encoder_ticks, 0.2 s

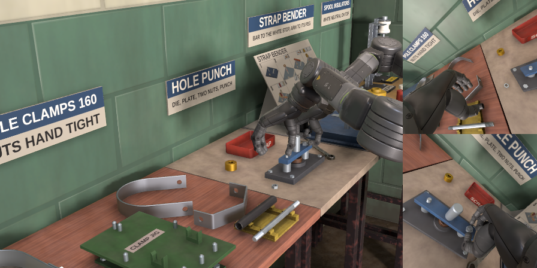R joints 117 34 -105 113 -115 80 -86, 522 -110 57, 0 1 -100, 98 -20 0, 11, tips 18 28 106, 18 66 107, 6 43 72, -10 40 63, -21 39 57. L joints 126 48 -100 109 78 -76 63, 536 189 153, 0 0 -100, -100 0 0, 46, tips 15 -16 125, 21 -77 126, 4 -78 125, -13 -78 122, -27 -80 109. Torso joints 192. Base. Camera 247 1334 606, 37 -87 -33, -92 -38 -4
3380,2438,857,3333,740,2961,1065,11,18,28,106,18,66,107,6,43,72,-10,40,63,-21,39,57,3486,2594,908,3285,2937,1183,2762,46,15,-16,125,21,-77,126,4,-78,125,-13,-78,122,-27,-80,109,192,0,0,2048

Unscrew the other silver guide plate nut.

3374,2322,860,3239,823,3163,1361,12,18,28,106,18,66,107,6,43,74,-10,40,65,-21,39,58,3485,2595,908,3285,2937,1183,2762,46,15,-16,125,21,-78,126,4,-78,125,-13,-79,122,-27,-81,109,192,0,0,2048
